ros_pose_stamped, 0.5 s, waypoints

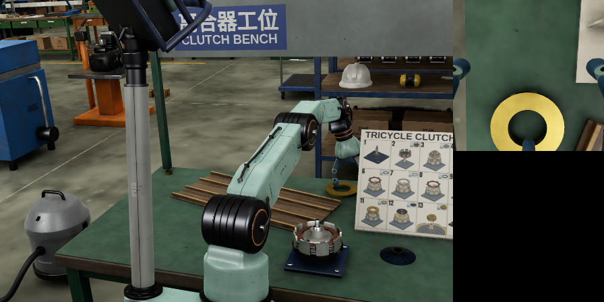R 667 -178 53, 1 -31 -95, -89 43 -15, 140, tips 0 -79 147, 68 39 147, -67 39 147. Base. Camera -992 -373 772, 87 35 -34, 35 -93 -7
pose: {position: {x: 0.6669, y: -0.1784, z: 0.0531}, orientation: {x: 0.516, y: -0.842, z: 0.136, w: 0.079}}
gripper: {position: 0.1405}
thumb: {thumb_x: 0.0000, thumb_y: -0.0785, thumb_z: 0.1472}
index: {index_x: 0.0678, index_y: 0.0389, index_z: 0.1470}
middle: {middle_x: -0.0674, middle_y: 0.0392, middle_z: 0.1469}
base: {forward: 0.0000, left: 0.0000, turn_left: 0.000}

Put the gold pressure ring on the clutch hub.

pose: {position: {x: 0.6657, y: -0.1277, z: 0.0444}, orientation: {x: 0.523, y: -0.852, z: 0.013, w: 0.010}}
gripper: {position: 0.1289}
thumb: {thumb_x: 0.0000, thumb_y: -0.0724, thumb_z: 0.1469}
index: {index_x: 0.0620, index_y: 0.0359, index_z: 0.1469}
middle: {middle_x: -0.0619, middle_y: 0.0360, middle_z: 0.1467}
base: {forward: 0.0000, left: -0.0001, turn_left: 0.000}
